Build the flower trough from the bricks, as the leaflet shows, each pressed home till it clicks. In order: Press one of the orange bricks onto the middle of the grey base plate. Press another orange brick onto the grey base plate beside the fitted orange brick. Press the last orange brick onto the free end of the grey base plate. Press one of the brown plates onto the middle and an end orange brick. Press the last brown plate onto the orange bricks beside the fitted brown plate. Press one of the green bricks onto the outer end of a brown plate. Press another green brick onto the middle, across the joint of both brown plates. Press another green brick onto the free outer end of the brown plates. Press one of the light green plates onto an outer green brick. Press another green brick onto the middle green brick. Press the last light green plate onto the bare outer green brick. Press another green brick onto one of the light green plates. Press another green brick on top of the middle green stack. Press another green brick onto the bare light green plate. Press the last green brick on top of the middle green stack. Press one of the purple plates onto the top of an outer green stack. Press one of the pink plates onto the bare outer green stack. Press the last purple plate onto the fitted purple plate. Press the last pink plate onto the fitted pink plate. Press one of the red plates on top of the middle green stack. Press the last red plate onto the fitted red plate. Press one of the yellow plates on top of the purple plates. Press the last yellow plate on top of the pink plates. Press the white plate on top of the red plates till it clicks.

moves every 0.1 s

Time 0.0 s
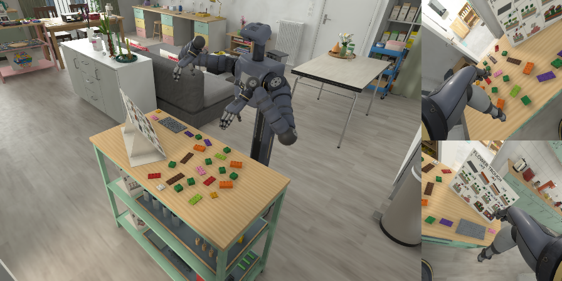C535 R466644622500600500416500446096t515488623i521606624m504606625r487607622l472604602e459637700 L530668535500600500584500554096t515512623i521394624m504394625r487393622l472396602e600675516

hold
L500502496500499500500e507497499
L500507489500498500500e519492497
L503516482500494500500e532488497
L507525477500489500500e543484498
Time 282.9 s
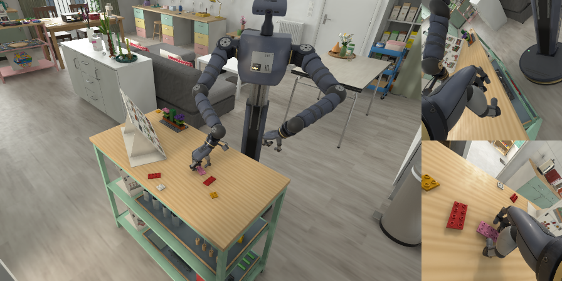C535 R493721502500600500412500453024t517520607i516575608m506543574r490540566l479540559e490652589 L582695517500600500571500430024t517481607i516426608m506457574r490460566l479461559e658630543

R500509500
R500505500
hold
hold
Rt500503499i500496500
Rt500504499i500495500
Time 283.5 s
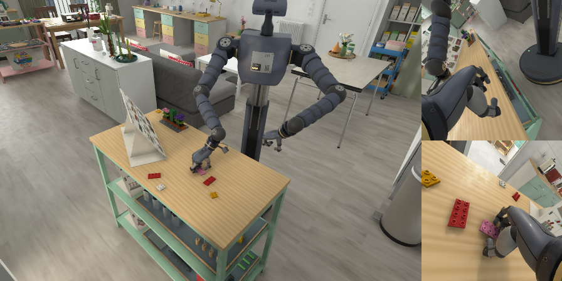C535 R493723502500600500412499453024t517520607i516574608m506543574r490540566l479540559e491653589 L582695517500600500571500430024t517481607i516426608m506457574r490460566l479461559e658630543

Rt500504500
Rt501504500i501495500
Ri501495500
Ri500495500
Rt499501499i500497499m500500499
Rt500506498i501494497m500500497r500500497l500500498
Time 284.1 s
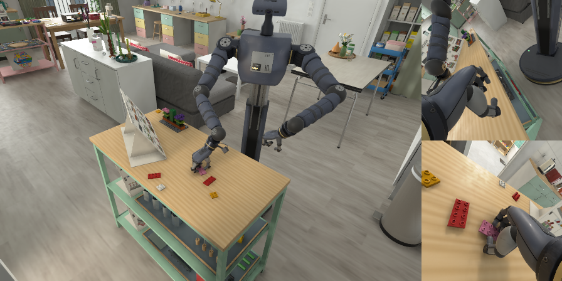C535 R493723502500600500412499453016t517524606i517567608m506543574r490540566l479540559e491653589 L582695517500600500571500430024t517481607i516426608m506457574r490460566l479461559e658630543

Rt500510496i502491495l501500497
Rm500500497r500500497
Rt501511496i502488495m500500497r500500497l501501498
Rm500500497l500500498
Rm500500497r500500497l500500498
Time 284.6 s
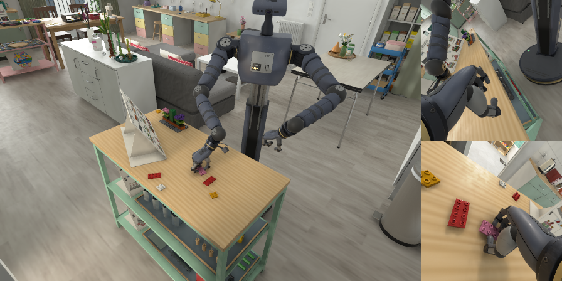C535 R493723502500600500412500453015t517525606i517567608m506544569r491540561l479540555e491653589 L582695517500600500571500430024t517481607i516426608m506457574r490460566l479461559e658630543

hold
R500497500m500500497r499500497l500501498
R499492500
R498485502500501499500m500500497r500501498l500501498
R497479506500502499500
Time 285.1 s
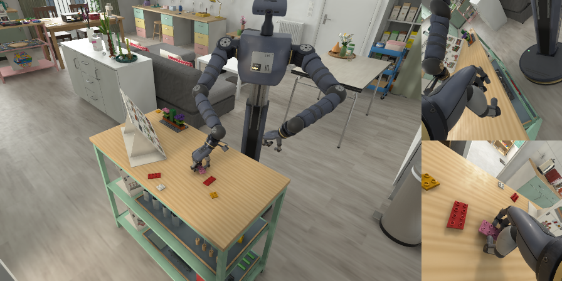C535 R493721502500600500412500453015t518525607i517567608m506544565r490540558l478541553e489652590 L582695516500600500571500430024t517481607i516426608m506457574r490460566l479461559e658630543

R493474515500505500500e479492509
R488472523500507500500m500501499r499501499l500501499
R481472530500508500500
R475472534501508500500
R470471534501507500500m500501499r500502499
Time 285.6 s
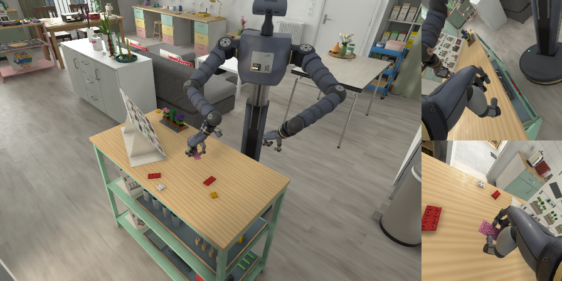C535 R485705515500600499407500464016t518525607i517567608m506545563r490542556l478542551e475649599 L582695517500600500571500430024t517481607i516426608m506457574r490460566l479461559e658630543

R469472532501505499500
R469474531501504499500e471485527
R472475530501503500500
R478478527
R484482523
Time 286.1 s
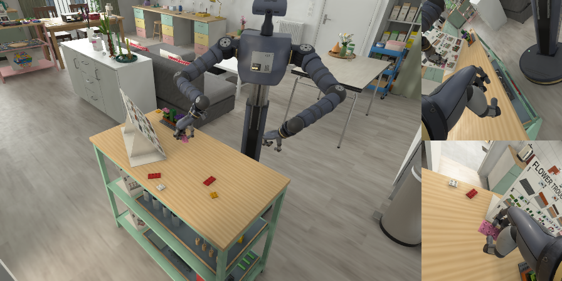C535 R470692530500600500405500470016t518525607i517567608m506545562r490543556l478542551e460642613 L582695517500600500571500430024t517481607i516426608m506457574r490460566l479461559e658630543

R490487518
R495493514500501500500
R498497508
hold
hold
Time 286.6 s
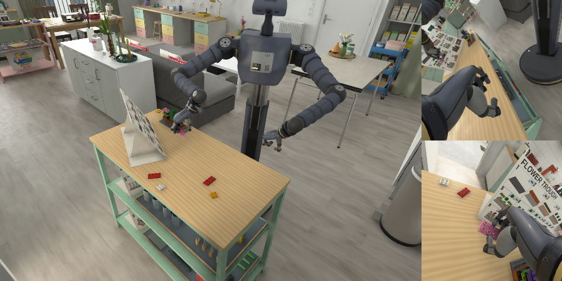C535 R466688537500600499404500471016t518525607i517567608m506545562r490543556l478542551e456640619 L582695517500600500571500430024t517481607i516426608m506457574r490460566l479461559e658630543

hold
hold
hold
B500500493
B500500483
B500500480
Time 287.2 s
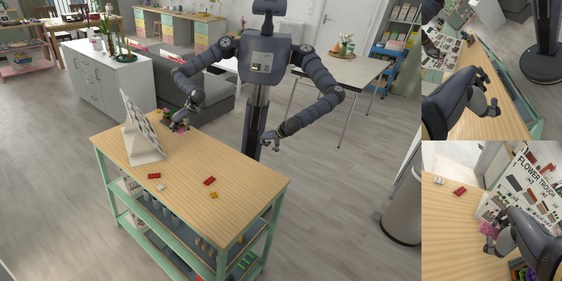C535 R463687541500600500403500474016t518525607i517567608m506545562r490543556l478542551e456640621 L579695517500600500569500428024t517481607i516426608m506457574r490460566l479461559e656630541

B500500488
hold
hold
hold
R497499507500501500500 B500500500
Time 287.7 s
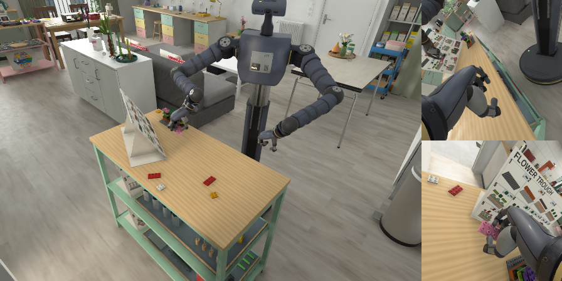C535 R462687543500600500403500475016t518525607i517567608m506545562r490543556l478542551e455640624 L577695517500600500568500427024t517481607i516426608m506457574r490460566l479461559e653630540

R490499516500503500500
R484499527500508500500
R480499535500513500500
R479498541500516500500
R479499546501517500500
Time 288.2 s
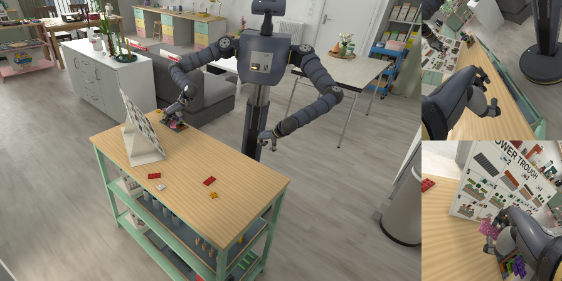C535 R453687558500600499400500493016t518525607i517567608m506545562r490543556l478542551e451637636 L576695517500600500568500427024t517481607i516426608m506457574r490460566l479461559e653630540

R480500549501518500500
R481500550500518500500
R484501551500518500500e492476534
R486501551501518500500
R488501551501518500500
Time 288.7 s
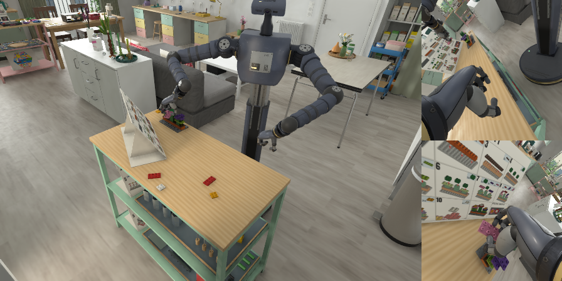C535 R442687587500600499404500530016t518525607i517567608m506545562r490543556l478542551e446626655 L576695517500600500568500427024t517481607i516426608m506457574r490460566l479461559e653630540

R490502552501518499500t499511495
R491503552501518499500
R491504552501518500500
R491506552501518500500
R491508550500517500500
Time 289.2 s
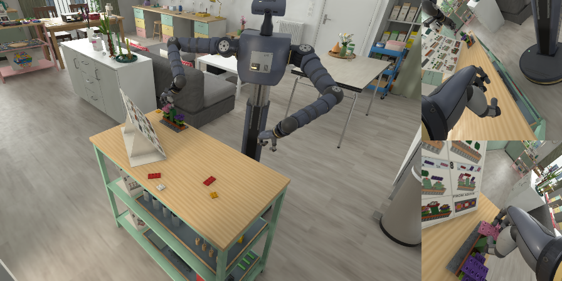C535 R437690613500600500418500557016t517525607i517567608m506545562r490543556l478542551e446608670 L576695517500600500568500427024t517481607i516426608m506457574r490460566l479461559e653630540

R492511544500514500500
R494514535501510500500
R496515519501506500500
R498514506
R500509500
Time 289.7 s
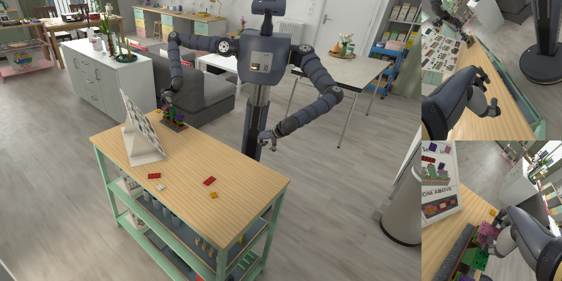C535 R434697627500600500428500570016t517525607i517567608m506545562r490543556l478542551e447601673 L576695517500600500568500427024t517481607i516426608m506457574r490460566l479461559e653630540

hold
R501500500
hold
hold
hold
R500501500495500500500
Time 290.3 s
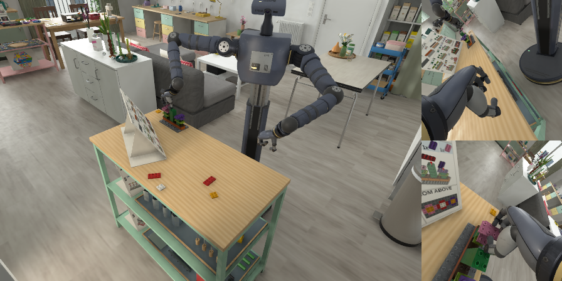C535 R434698627500600500428500569016t516525607i517567608m506545562r490543556l478542551e447601673 L576695517500600500568500427024t517481607i516426608m506457574r490460566l479461559e653630540

R499503501491501499500
R499504502489501499500
R500503501489501500500
R499503501489501500500
R499503501490501499500
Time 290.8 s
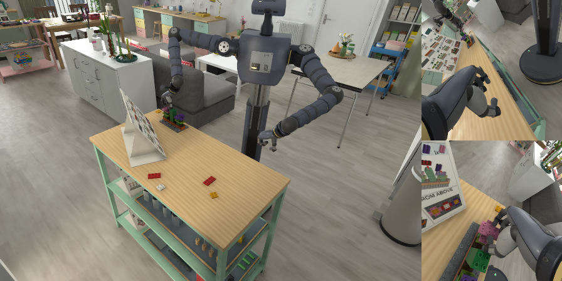C535 R433699627501598481429514569016t516525607i517567608m506545562r490543556l478542551e448594675 L576695517500600500568500427024t517481607i516426608m506457574r490460566l479461559e653630540

R500502501494500499500
hold
hold
hold
R500500500499502501500
R500501500498503502500
